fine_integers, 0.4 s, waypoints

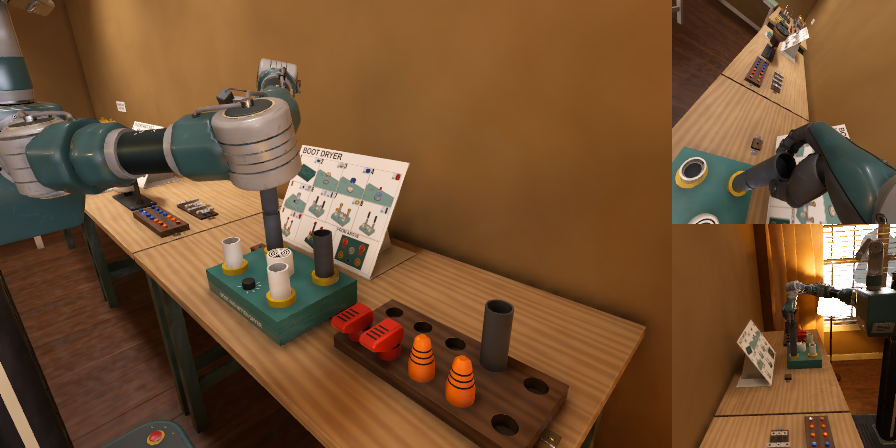R 471 -97 280, 1 0 -100, 25 97 0, 35, tips 15 21 124, 24 70 125, 7 71 125, -10 43 56, -22 42 51. Base. Camera 1 -892 498, 60 71 -37, 75 -66 -5
47115,-9743,28024,3974,31074,51,3458,1493,2065,12421,2418,6971,12544,660,7076,12467,-1003,4289,5594,-2186,4186,5074,0,0,0

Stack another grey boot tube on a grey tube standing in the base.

47166,-9763,27306,3977,31069,49,2005,1694,4058,11933,2293,5813,12258,624,6115,12176,-1016,4314,5584,-2146,4187,5064,7,13,1
